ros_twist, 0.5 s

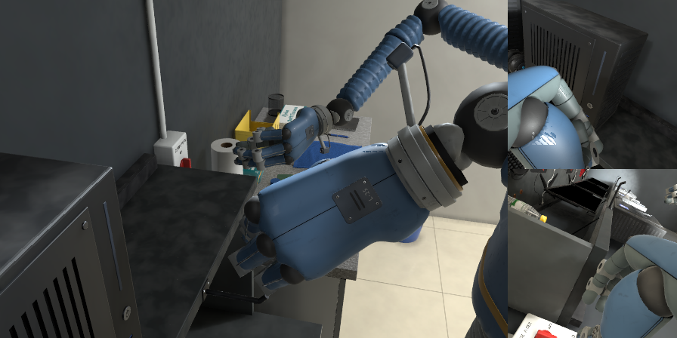R 815 -158 373, 97 19 -15, -18 98 5, 40, tips 26 42 198, 42 108 200, 11 108 199, -18 65 106. L 619 478 590, 51 -44 -74, -61 -79 4, 0, tips 37 -70 129, 32 -77 198, 10 -70 120, -18 -64 106. Camera 500 954 970, 22 -84 -49, -97 -25 0

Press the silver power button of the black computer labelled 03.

right_twist: {linear: {x: 0.000, y: 0.000, z: 0.000}, angular: {x: 0.00, y: 0.00, z: 0.00}}
right_gripper: {position: 0.040}
right_thumb: {thumb_x: 0.000, thumb_y: 0.000, thumb_z: 0.000}
right_index: {index_x: 0.000, index_y: 0.000, index_z: 0.000}
right_middle: {middle_x: 0.000, middle_y: 0.000, middle_z: 0.000}
right_ring: {ring_x: 0.000, ring_y: 0.000, ring_z: 0.000}
left_twist: {linear: {x: 0.028, y: 0.062, z: -0.075}, angular: {x: -0.43, y: -0.18, z: 0.56}}
left_gripper: {position: 0.000}
left_thumb: {thumb_x: 0.000, thumb_y: 0.000, thumb_z: 0.000}
left_index: {index_x: 0.000, index_y: 0.000, index_z: 0.000}
left_middle: {middle_x: 0.000, middle_y: 0.000, middle_z: 0.000}
left_ring: {ring_x: 0.000, ring_y: 0.000, ring_z: 0.000}
